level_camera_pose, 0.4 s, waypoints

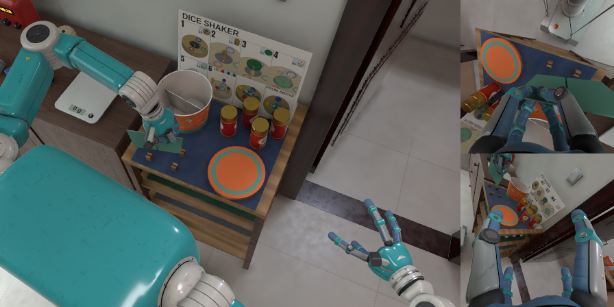R 310 824 261, -37 33 87, 93 8 36, 126, tips 0 -73 123, 72 0 123, 0 72 123, -72 0 123. L -139 967 555, 25 97 -4, -77 17 -62, 2, tips 0 8 122, 8 0 123, 0 -8 123, -8 0 122. Camera 1150, 3 88 47, 100 -3 0
R577706315463533587593508536126t500500500i500500500m500500500r500500500 L465742389525597496423517438002t500500500i500500500m500500500r500500500

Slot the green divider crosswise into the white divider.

L468728402522597507455516412000t500491495i486500492m500514491r512500493
